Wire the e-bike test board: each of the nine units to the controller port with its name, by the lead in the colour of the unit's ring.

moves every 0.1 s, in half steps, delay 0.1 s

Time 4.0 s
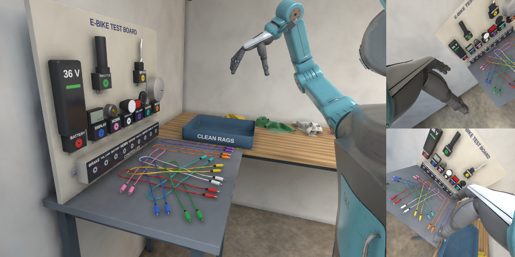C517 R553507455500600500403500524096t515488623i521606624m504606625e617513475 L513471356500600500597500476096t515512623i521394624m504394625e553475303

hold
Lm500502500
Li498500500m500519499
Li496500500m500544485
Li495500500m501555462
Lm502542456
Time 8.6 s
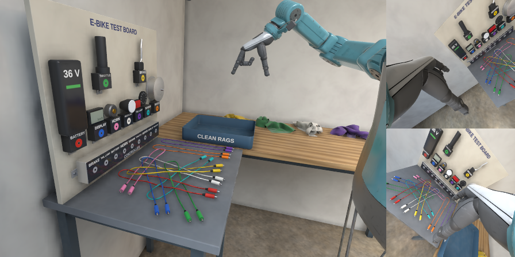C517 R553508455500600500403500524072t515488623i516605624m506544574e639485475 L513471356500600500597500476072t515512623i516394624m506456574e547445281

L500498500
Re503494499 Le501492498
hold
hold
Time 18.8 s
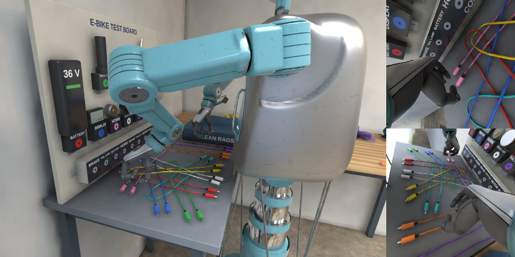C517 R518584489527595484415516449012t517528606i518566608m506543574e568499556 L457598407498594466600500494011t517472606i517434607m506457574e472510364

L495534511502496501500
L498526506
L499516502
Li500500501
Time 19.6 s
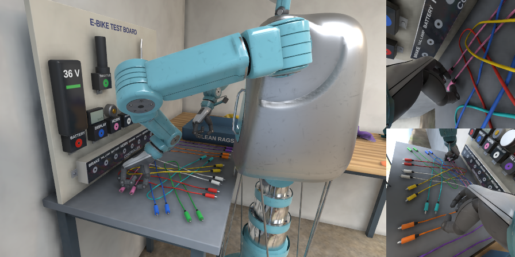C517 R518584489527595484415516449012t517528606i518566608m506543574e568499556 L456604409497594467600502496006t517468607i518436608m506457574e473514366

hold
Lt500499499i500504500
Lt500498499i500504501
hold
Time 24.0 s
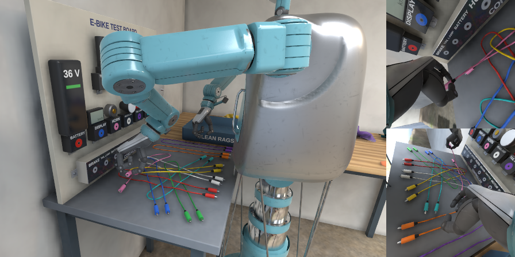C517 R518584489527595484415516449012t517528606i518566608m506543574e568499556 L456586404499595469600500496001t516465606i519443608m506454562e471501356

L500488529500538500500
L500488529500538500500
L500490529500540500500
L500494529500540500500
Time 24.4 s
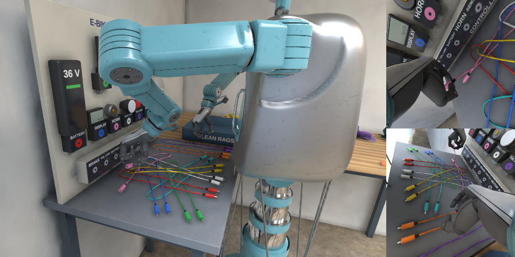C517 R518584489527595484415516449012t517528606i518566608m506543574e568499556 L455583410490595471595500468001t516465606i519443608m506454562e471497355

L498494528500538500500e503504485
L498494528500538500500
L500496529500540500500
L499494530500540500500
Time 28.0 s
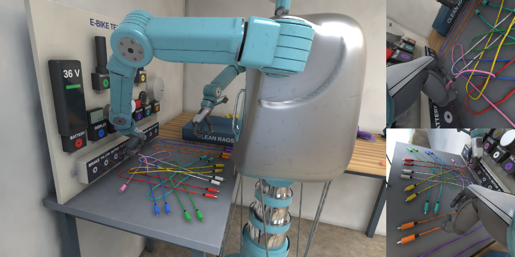C517 R518584489527595484415516449012t517528606i518566608m506543574e568499556 L447589447478597507470500405001t520465607i519444607m506454563e471489379

hold
Li499512491
hold
hold
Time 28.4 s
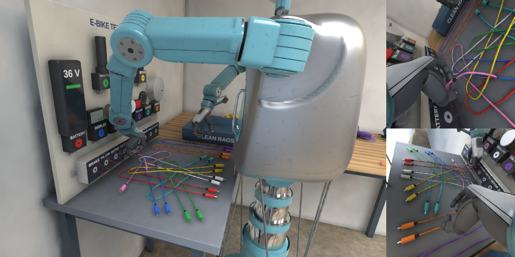C517 R518584489527595484415516449012t517528606i518566608m506543574e568499556 L447589447478597507470500405001t519465607i522444608m506454563e471489379

hold
hold
hold
hold
L496502502502496504500
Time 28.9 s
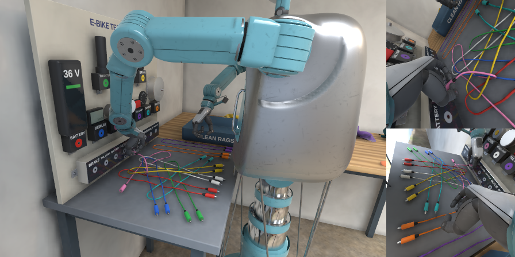C517 R518584489527595484415516449012t517528606i518566608m506543574e568499556 L447589447478597507470500405001t519465607i521444607m506454563e471489379

L492504504503492507500
L491504503
L491500503
L492500504
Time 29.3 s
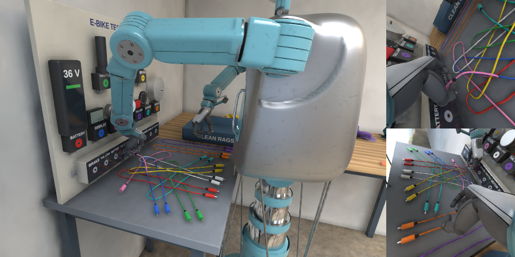C517 R518584489527595484415516449012t517528606i518566608m506543574e568499556 L445590447475597507474500404001t519465607i521444607m506454563e471491379

L493500503
L493498500
L490494500e499504494
L488492499t502488495i501514490
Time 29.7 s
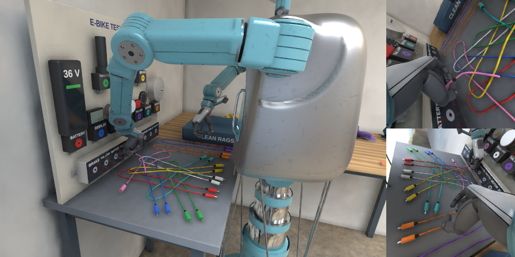C517 R518584489527595484415516449012t517528606i518566608m506543574e568499556 L444590448476597507473500404001t519465607i521444607m506454563e471491379

L488492499t502485493i501516488
Lt502483491i502518486
Lt502481490i505519484
Lt502479488i505521482
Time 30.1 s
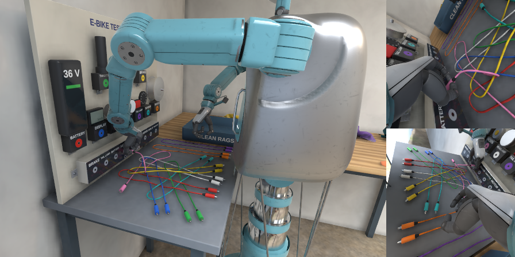C517 R518584489527595484415516449012t517528606i518566608m506543574e568499556 L444589448476597507473500404001t520465606i519443608m506454563e471491379

Lt502478487i505522481
hold
hold
hold
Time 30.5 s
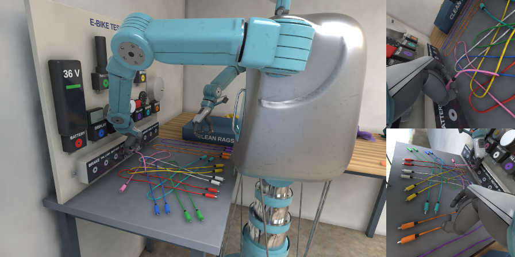C517 R518584489527595484415516449012t517528606i518566608m506543574e568499556 L444589448476597507473500404001t520464606i519443608m506454563e471491379

hold
hold
hold
L489498495
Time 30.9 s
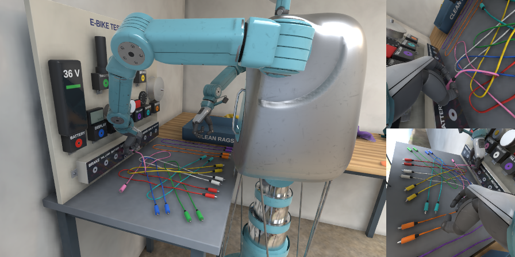C517 R518584489527595484415516449012t517528606i518566608m506543574e568499556 L444589448476597507473500404001t520464606i519443608m506454563e471491379

L487500494t501479488i505522480
L483500496e500504493
L481498497e498508492
L473496496e500506493
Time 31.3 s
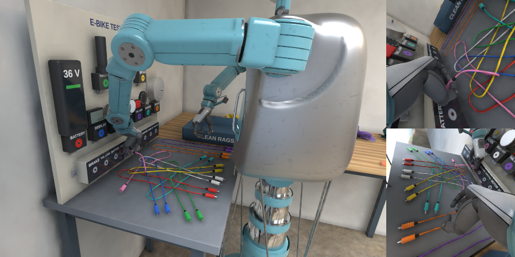C517 R518584489527595484415516449012t517528606i518566608m506543574e568499556 L444589448477597507473500404001t520464606i519443608m506454563e471492378

L467494495e499506497
L470494494e499502497
Lt500478485i504522483e499500497
hold
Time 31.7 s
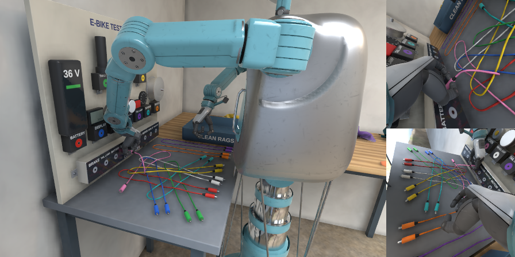C517 R519584489527595484415516449012t517528606i518566608m506543574e568499556 L443589448477597507472501404000t521464606i519443608m506454563e471493378

hold
hold
L479494498
hold
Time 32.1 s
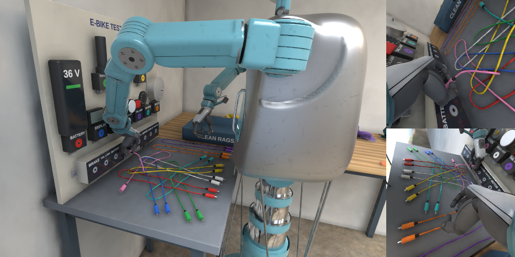C517 R518584489527595484415516449012t517528606i518566608m506543574e568499556 L442589448477597507472500404000t520463606i519442609m506454563e471493378

L491496499
L506500499
L510500500501498503500
L512500501
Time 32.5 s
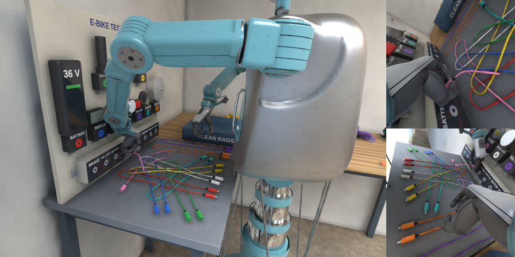C517 R518584489527595484415516449012t517528606i518566608m506543574e568499556 L442589448475597507474500404000t519463606i519442609m506454563e471492377

hold
L507498500t503482488i504520486
Lt501492496i501509495
Lt501500500i501500500
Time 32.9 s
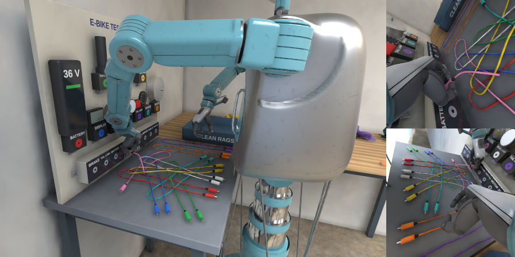C517 R518584489527595484415516449012t517528606i518566608m506543574e568499556 L443589448475597507474500403000t518463606i518442609m506454563e471492377

Lt500501500i500499500
Lt500502500i500498500
Lt501502500i500498499
Lt501504500i500495499
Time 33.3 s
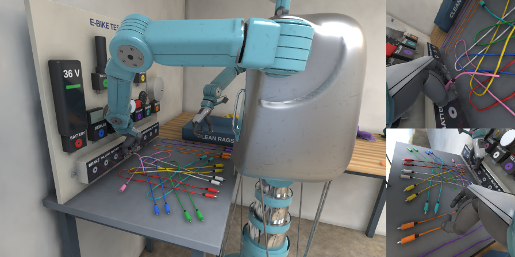C517 R518584489527595484415516449012t517528606i518566608m506543574e568499556 L443589448475597507474500403003t517466606i518440609m506454563e471492377

Lt500508501i499493499m500501505
Li499495499m500502507
Lt499503500m500502507
Lm500501506
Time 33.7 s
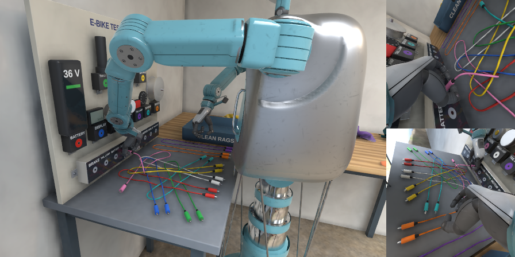C517 R518584489527595484415516449012t517528606i518566608m506543574e568499556 L443589448475597507474500404013t518473607i518434608m506456568e471492377

L509486497m500500505
L520470492
L533460486500508500500
L544460481500520500500
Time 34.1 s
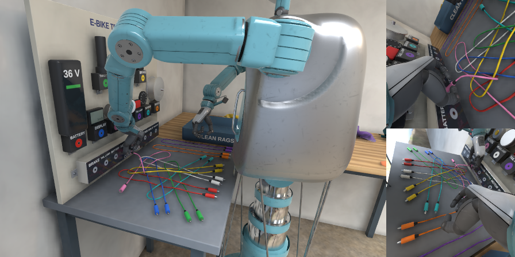C517 R518584489527595484415516449012t517528606i518566608m506543574e568499556 L446585447475596507473500404012t517473607i518434608m506457574e470486374

L545468477500530500500e499476466
L543480476500536500500
L540488476500538500500
L539490478500540500500
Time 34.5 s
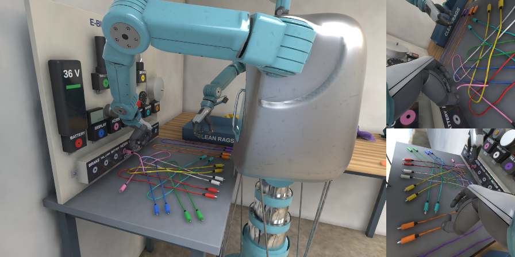C517 R518584489527595484415516449012t517528606i518566608m506543574e568499556 L457579441477596514449500414012t517473607i518434608m506456574e470482367

L539490478500538500500
L538492475500538500500
L538494475500538500500e500504478
L537494477502540501500e500512476
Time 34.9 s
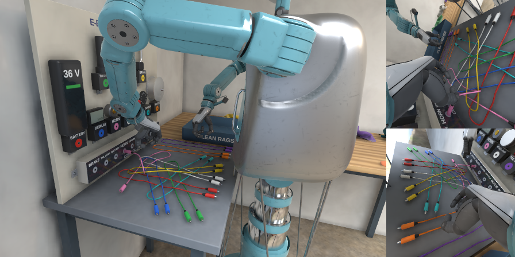C517 R518584489527595484415516449012t517528606i518566608m506543574e568499556 L464577437480596519429500429012t517473607i518434608m506456574e471482363

L537494477500538500500e500518471
L537494477500538500500e500522476
L535498478500538500500e501514481
L535498478500538500500
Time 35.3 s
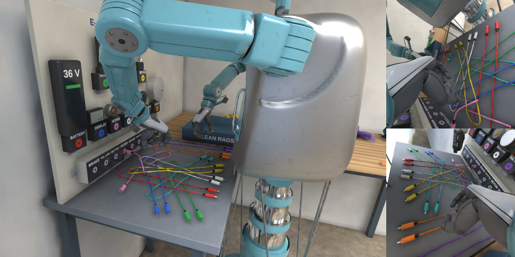C517 R518584489527595484415516449012t517528606i518566608m506543574e568499556 L472576432486596525412500452012t517473607i518434608m506456574e471485358

L536496479501540498500e500512493
L535498478501538498500e501514488
L533500476500538500500e499512497
L533500479500538500500e499504504
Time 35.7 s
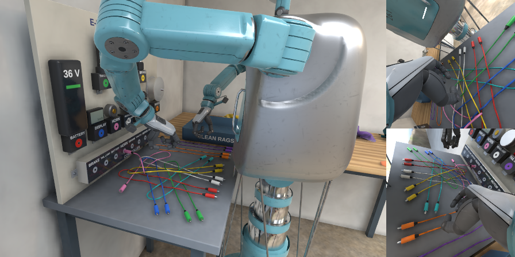C517 R518584489527595484415516449012t517528606i518566608m506543574e568499556 L480575428494596529402500479012t517473607i518434608m506456574e471488356

L532500481500538500500
L533502479500538500500
L532504478501540498500
L532504478501540498500
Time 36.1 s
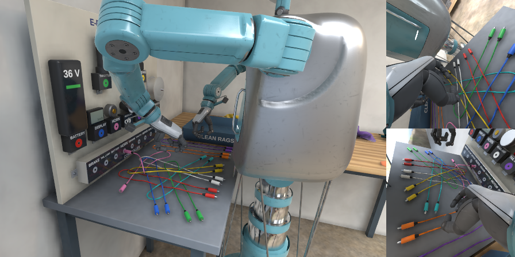C517 R518584489527595484415516449012t517528606i518566608m506543574e568499556 L488576423502596529400500507012t517473607i518434608m506456574e470488358

L531504480500538500500
L531504480500538500500
L529504479500538500500
L529506479501538498500t500502500i500498500
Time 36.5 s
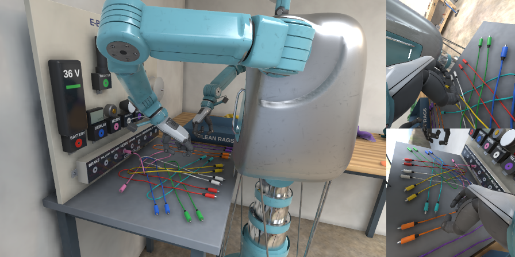C517 R518584489527595484415516449012t517528606i518566608m506543574e568499556 L494576419511595528407500536012t517473607i518434608m506456574e470488361

L529508479501538498500t499507500i499493500e499510516
L527508477500538500500t498513502i498488501e499516509
L526508479500538500500t497516509i498484509
L527510482501540498500t498515514i498483517
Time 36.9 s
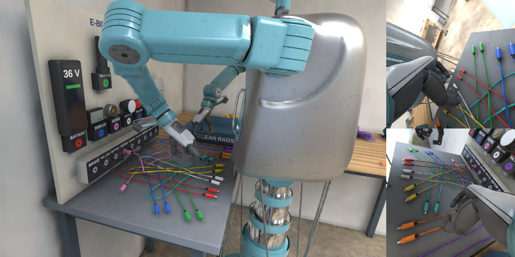C517 R518584489527595484415516449012t517528606i518566608m506543574e568499556 L501578414519595525420500560026t516482608i516424609m506456574e470490364

L527510482501540498500t500512514i500490514
L526512479500538500500t501508509
L525514478500538500500t502503504i500499502
L523514480500538500500t501501502
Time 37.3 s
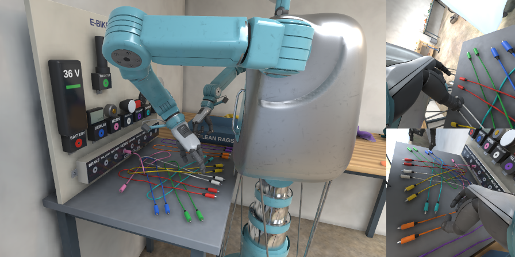C517 R518584489527595484415516449012t517528606i518566608m506543574e568499556 L507580409526595519441500581048t515497624i515411625m506456574e470491369

L524514482501538498500
L524514482501538498500t499501500
L523514480500538500500e503518524
L522516479500538500500e504526519
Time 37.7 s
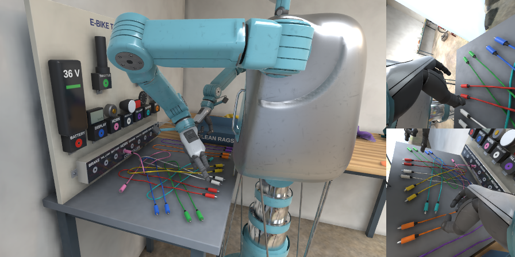C517 R518584489527595484415516449012t517528606i518566608m506543574e568499556 L512583405531594511466500594049t516497625i515409626m506456574e470494375

L521518480500538500500e504528519
L520518482498538499500e504536515
L521518483499538497500e507550504
L521520483501538498500e509554501
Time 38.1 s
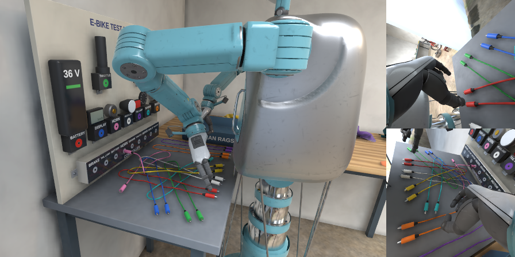C517 R518584489527595484415516449012t517528606i518566608m506543574e568499556 L517588400534594500498500600049t515498625i515409626m506456574e471502377

L517518482500534500500e510550500
L513514487500528500500e508542498
L508510491500516500500e507528500
L503504495500506500500e503512499
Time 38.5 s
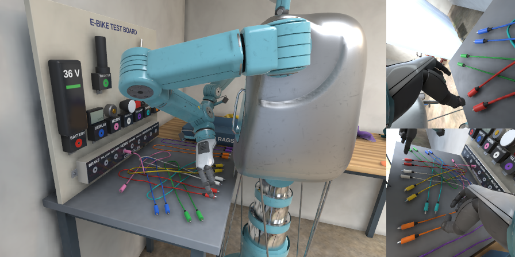C517 R518584489527595484415516449012t517528606i518566608m506543574e568499556 L520591397534594494517500598049t515498625i515409626m506456574e473511377

hold
hold
L493514503500504500500
L486530503500506500500e507524497
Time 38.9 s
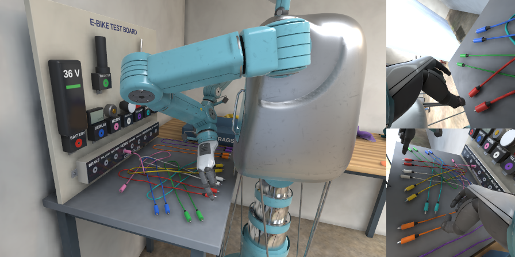C517 R518584489527595484415516449012t517528606i518566608m506543574e568499556 L520592397534594493519500598049t515498625i515409626m506456574e473511377

L486540503500506500500e511538491
L487542501502506501500e512536493
L492534502
L498524503
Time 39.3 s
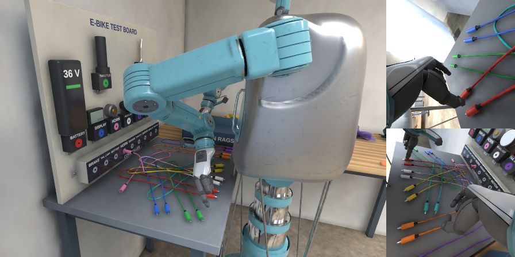C517 R518584489527595484415516449012t517528606i518566608m506543574e568499556 L517600397533594492523500597049t515498625i515409626m506456574e475518376

L502512511
L505504518e509516508
L507498522e510520507
L506498523e509520508
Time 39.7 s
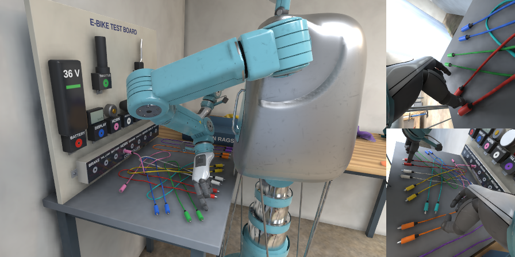C517 R518584489527595484415516449012t517528606i518566608m506543574e568499556 L518602400533594492523500597049t515497625i515409626m506456574e477521378

L506500523e507514514
L504500522e508508517
L503500514
hold
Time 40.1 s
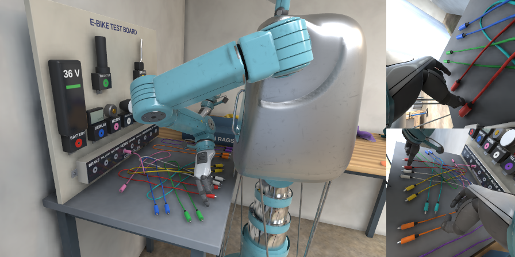C517 R518584489527595484415516449012t517528606i518566608m506543574e568499556 L519601405533594492523500597049t515497625i515409626m506456574e478523380

L500500500
Lt500499500i500501499
Lt500496496i500507490
Lt500491489i501511483
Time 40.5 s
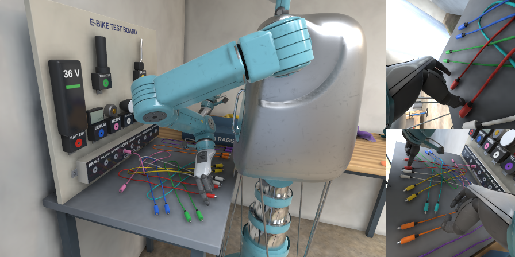C517 R518584489527595484415516449012t517528606i518566608m506543574e568499556 L519601405533594492523500597048t515497625i515411625m506456574e478523380

Lt500489483i501510484
Lt501491486i502509491
Lt501490491i501510497
Lt501490497i501511500
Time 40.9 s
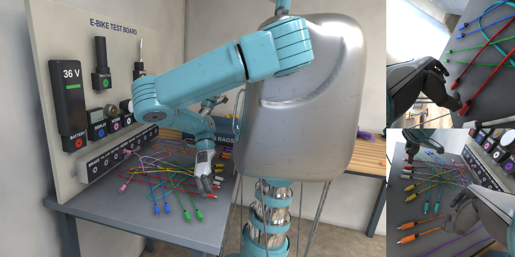C517 R518584489527595484415516449012t517528606i518566608m506543574e568499556 L519601405533594492523500597028t516484608i516425608m506456574e478523380

Lt501490499i500505500
Lt500495500i500500499
Lt500498499i501505498m500500499
Lt499505500i500502500m500500501
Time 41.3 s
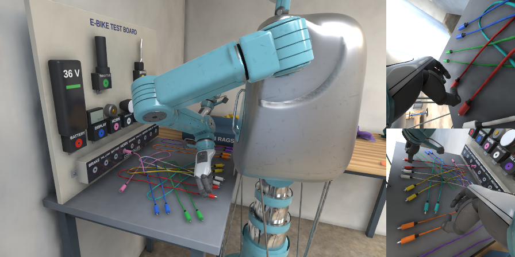C517 R518584489527595484415516449012t517528606i518566608m506543574e568499556 L519601405533594492523500597015t517474607i517431607m506456574e478523380

Lt501500500
Lt501496499i501503499m499500500
Lt501486496i502511495m500500497
Lt500498500i500500501m500500499
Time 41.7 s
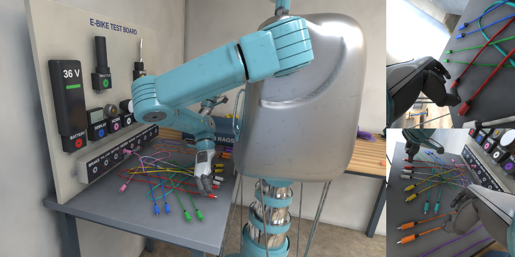C517 R518584489527595484415516449012t517528606i518566608m506543574e568499556 L519601405533594492523500597011t517473606i518436607m506457574e478523380

L499500497i499496502m500500501
hold
hold
hold
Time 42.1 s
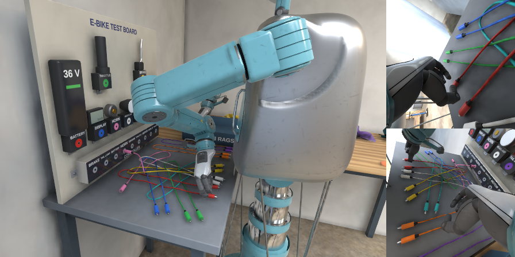C517 R518584489527595484415516449012t517528606i518566608m506543574e568499556 L519601404533594492523500597011t517472606i518434608m506457574e478523380

L500502500
hold
L500504500
L500506500
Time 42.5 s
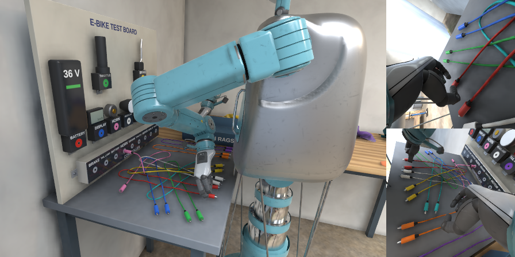C517 R518584489527595484415516449012t517528606i518566608m506543574e568499556 L519602404533594492523500597012t517472606i518434608m506457574e478523380

L500506500
L500506500
L500508500
L500510500
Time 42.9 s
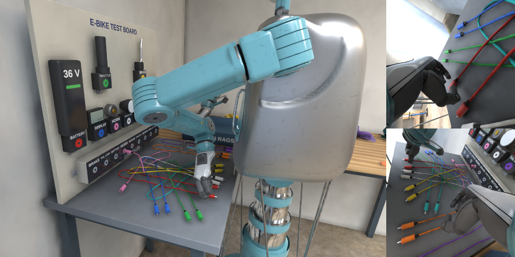C517 R518584489527595484415516449012t517528606i518566608m506543574e568499556 L519603404533594492523500597012t517472606i518434608m506457574e479524380

L500512500
L500512500
L500510500
L500508500
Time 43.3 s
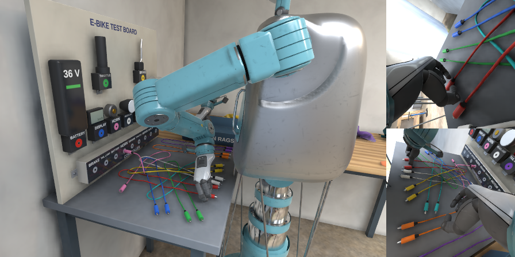C517 R518584489527595484415516449012t517528606i518566608m506543574e568499556 L519606404533594492523500597012t517472606i518434608m506457574e479525380

hold
hold
Lt500497500i500502501
Lt500495500i500504501
hold
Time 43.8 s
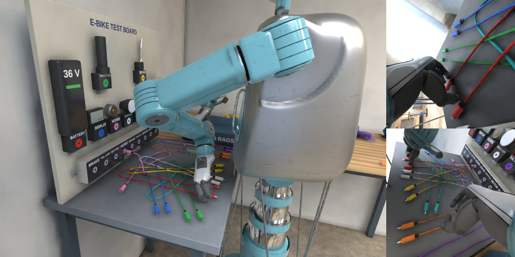C517 R518584489527595484415516449012t517528606i518566608m506543574e568499556 L519606404533594492523500597009t517470606i518435607m506457574e479525380

L500502500500500500500i500505500
Lt500498500i500505500
hold
Lt500498500i500504501
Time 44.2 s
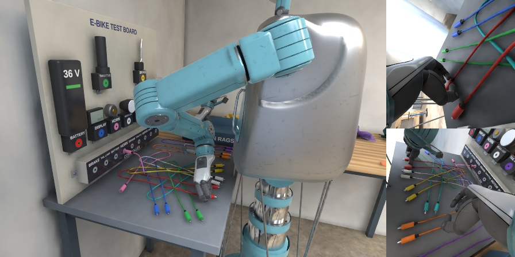C517 R518584489527595484415516449012t517528606i518566608m506543574e568499556 L518606404533594492523500597003t517467606i518440607m506457574e479525380

Lt500498500i500504501
Lt500502500i500500501
L502504501t501493496i501507496m500500498
Lt502484490i503515490m500500497
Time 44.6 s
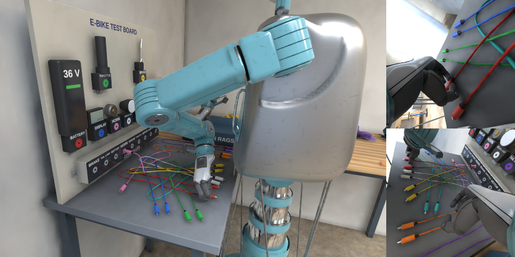C517 R518584489527595484415516449012t517528606i518566608m506543574e568499556 L518606404533594492523500597002t517466606i518442607m506457574e479525380

Lt503478486i504520486m500500497
Lm500500497
L499496502t503479488i504521486m500500497
L499490502m500500497
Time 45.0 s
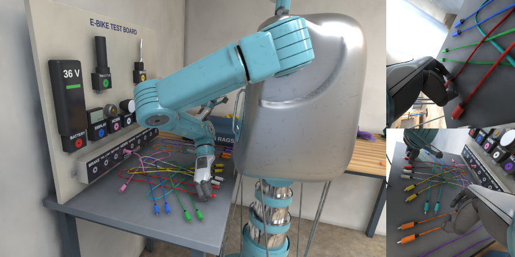C517 R518584489527595484415516449012t517528606i518566608m506543574e568499556 L519605404533594492523500597000t517463605i519443607m506457569e479525381

L500486500t504482489i504520487m500500497
L500484500t503485491i503516489m500500497
L500480500t503489494i503513492m500500497
L500476500t502492496i502510494m500500497
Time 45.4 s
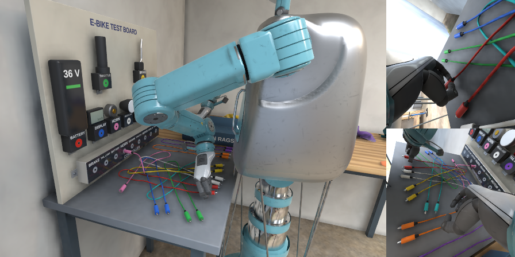C517 R518584489527595484415516449012t517528606i518566608m506543574e568499556 L519602404533594492523500597000t518464605i519443608m506457566e478523380

L500484500m500500497
Lt501491496m500499498
hold
hold
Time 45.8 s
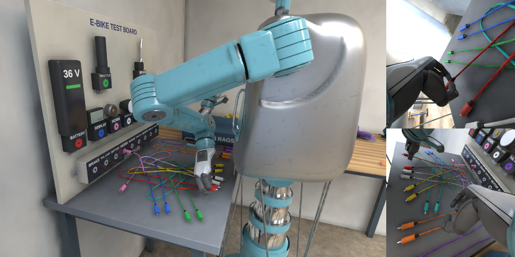C517 R518584489527595484415516449012t517528606i518566608m506543574e568499556 L519600404533594492523500597000t518465605i519443608m506456563e478522380

L491482503500488500500
L481466507500474500500
L473458511500466500500
L472460513500462500500
